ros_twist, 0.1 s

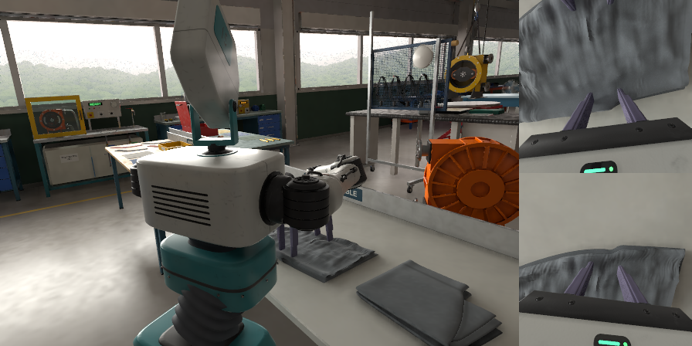R 610 -54 833, 13 -6 -99, -39 -92 1, 57. L 439 17 832, 0 0 -100, -38 -92 0, 58. Base. Camera -527 -510 1417, 81 53 -25, 54 -84 -5

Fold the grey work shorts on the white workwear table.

right_twist: {linear: {x: 0.001, y: 0.002, z: -0.006}, angular: {x: 0.00, y: 0.00, z: 0.00}}
right_gripper: {position: 0.057}
left_twist: {linear: {x: 0.002, y: -0.003, z: -0.008}, angular: {x: 0.00, y: 0.00, z: 0.00}}
left_gripper: {position: 0.058}
cmd_vel: {linear: {x: 0.000, y: 0.000}, angular: {z: 0.00}}
